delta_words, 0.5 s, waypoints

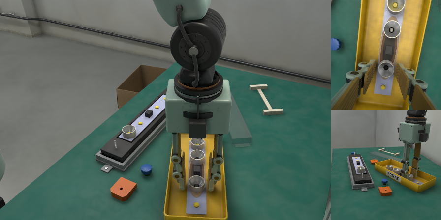R 48 542 496, 0 100 0, 100 0 -10, 51. Camera 578, -2 57 82, 100 4 0

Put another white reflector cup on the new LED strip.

R right 1 close 21
